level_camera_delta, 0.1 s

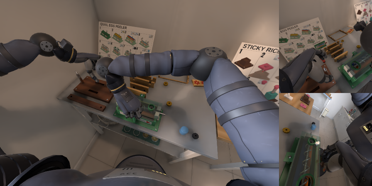R -26 423 220, 0 100 0, 71 0 -70, 19, tips 14 29 124, 24 63 126, 6 64 125, -10 41 63, -21 40 56. L -179 347 381, 37 91 -21, -51 0 -86, 64, tips 15 -7 124, 24 -86 125, 7 -86 126, -10 -40 66, -22 -39 59. Base. Head 6 52. Camera 540, 0 79 61, 100 0 0

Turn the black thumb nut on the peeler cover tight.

R501500500500554500485t503514496i498491497m500494498r500500497l500500498 L500500500500500500501t499500500i500500500m500500500r500499499l500500500
